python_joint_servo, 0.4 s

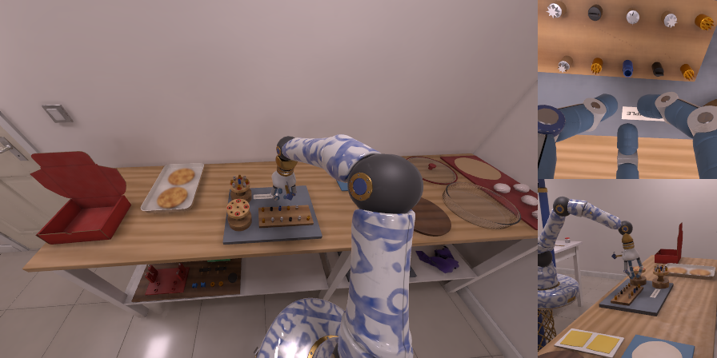R joints -2 29 27 91 -16 55 -44, 552 192 133, 15 6 -99, 21 97 9, 20, tips 0 -18 147, 15 9 147, -15 9 147. Torso joints 514. Base. Camera 23 164 686, 74 11 -66, 15 -99 0
arm.servo_j([-0.035, 0.507, 0.463, 1.581, -0.277, 0.956, -0.775])
arm.gripper.move(0.020)
arm.move_thumb(0.000, -0.018, 0.147)
arm.move_index(0.015, 0.009, 0.147)
arm.move_middle(-0.015, 0.009, 0.147)
torso.move(0.514)
base.move(0.000, 0.000, 0.000)

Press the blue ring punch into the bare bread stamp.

arm.servo_j([-0.081, 0.650, 0.441, 1.432, -0.291, 1.109, -0.778])
